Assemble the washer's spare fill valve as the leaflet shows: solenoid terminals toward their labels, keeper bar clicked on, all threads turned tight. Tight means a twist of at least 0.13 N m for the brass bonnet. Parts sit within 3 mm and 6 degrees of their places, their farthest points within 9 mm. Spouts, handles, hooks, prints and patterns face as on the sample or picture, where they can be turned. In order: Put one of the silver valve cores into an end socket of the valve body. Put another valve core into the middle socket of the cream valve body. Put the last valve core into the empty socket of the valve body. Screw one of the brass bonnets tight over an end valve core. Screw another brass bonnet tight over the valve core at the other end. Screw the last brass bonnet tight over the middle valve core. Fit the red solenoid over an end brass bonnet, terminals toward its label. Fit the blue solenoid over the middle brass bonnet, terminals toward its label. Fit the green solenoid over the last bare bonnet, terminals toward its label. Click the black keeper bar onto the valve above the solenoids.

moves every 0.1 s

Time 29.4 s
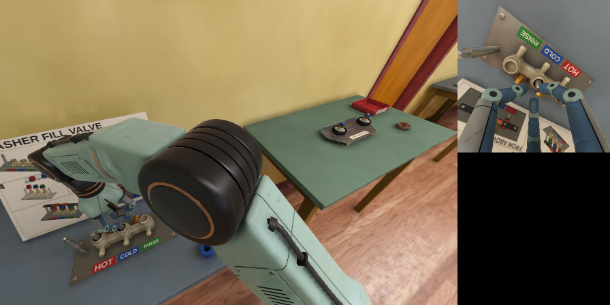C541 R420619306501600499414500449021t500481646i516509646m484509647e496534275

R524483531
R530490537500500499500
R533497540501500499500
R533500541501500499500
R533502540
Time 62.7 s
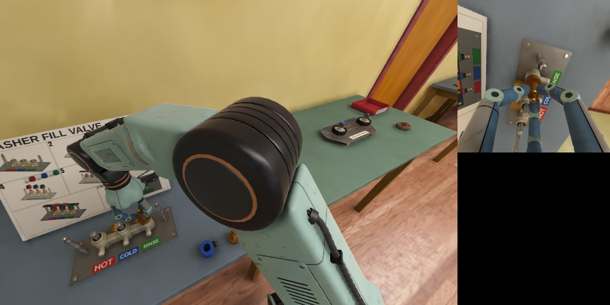C541 R432621310501600498510498401015t500485646i513506646m486510646e505528276

R499500501501552500500i486493492
R500500501501553500500m514489492
R500500501500552500500m513488492
R500500501500552499500
R500500501500552499500
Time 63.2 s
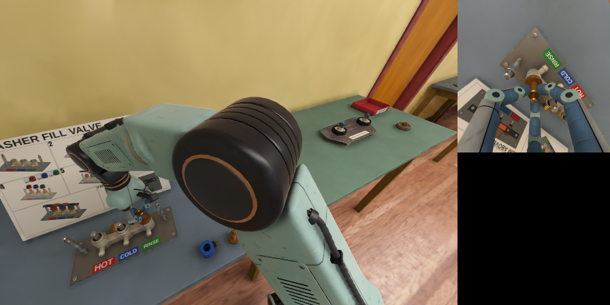C541 R432621310501600499423500437014t500485646i513506646m487511646e505528276

R500500501500551500500
R500500502500553500500
R500500502500552499500
R501500502500552499500i485495492m512487492
R501500502501552500500
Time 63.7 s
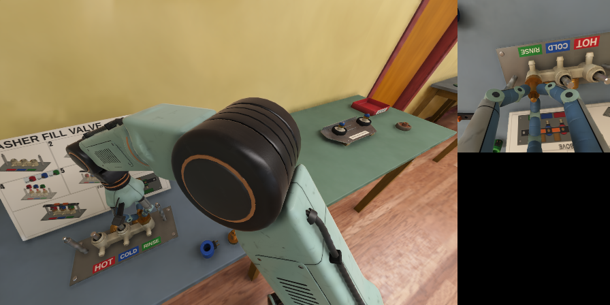C541 R432621310501600499404502529014t500485646i513506646m488510646e505528276

R501500502501552500500
R501500502500552500500
R501500502500553499500
R502500501500552499500
R502500501500552500500
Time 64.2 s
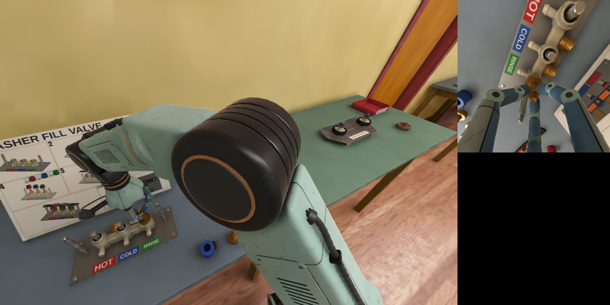C541 R432621310501600499472502596014t500485646i513506646m487510646e505528276

R502500501500552500500
R502500501500552499500i484496492m511487492
R502500501500552499500
R502500501501552499500
R502500500501551499500
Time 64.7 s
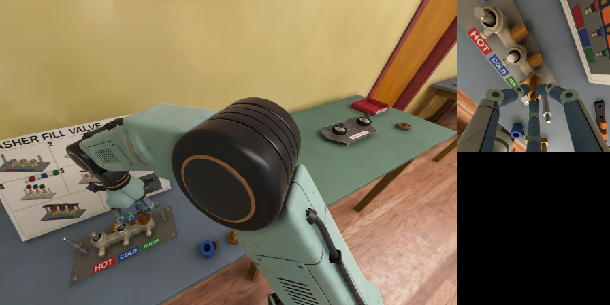C541 R432621311501600499564500577014t500484646i512506646m487508646e505528276

R502500500500548500500
R502500500500530500500
R501500499500511500500
R501500499t501512494i486496493
hold
